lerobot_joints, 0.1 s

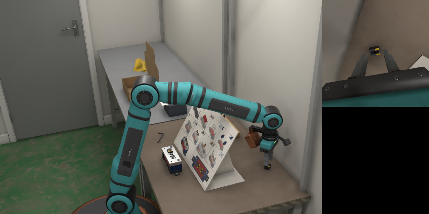R joints 3 12 98 0 70 -150, 761 -33 46, 0 0 -100, -54 -84 0, 42. Base. Camera 360 -1512 1108, -4 89 -46, 100 1 -6
{"j1.pos": 2.7, "j2.pos": 11.8, "j3.pos": 97.7, "j4.pos": 0.0, "j5.pos": 70.4, "j6.pos": -149.8, "grip.pos": 38, "forward.pos": 0.0, "left.pos": 0.0, "turn_left.pos": 0.0}

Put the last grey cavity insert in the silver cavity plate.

{"j1.pos": 2.5, "j2.pos": 12.3, "j3.pos": 98.4, "j4.pos": 0.0, "j5.pos": 69.2, "j6.pos": -149.1, "grip.pos": 38, "forward.pos": 0.2, "left.pos": -0.1, "turn_left.pos": 0.0}
